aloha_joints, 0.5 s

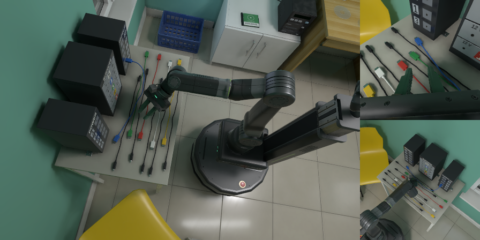R joints 0 18 78 44 56 -65, 606 78 860, 50 57 -65, 75 -66 1, 30. Torso joints 127. Base. Camera 486 435 1754, -4 -37 -93, -98 -17 11
[0.005, 0.310, 1.353, 0.763, 0.977, -1.138, 0.27, 0.127, 0.000, 0.000, 0.000]

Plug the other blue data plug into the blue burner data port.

[-0.058, 0.553, 1.075, 0.837, 1.208, -1.329, 0.27, 0.127, 0.000, 0.000, 0.000]
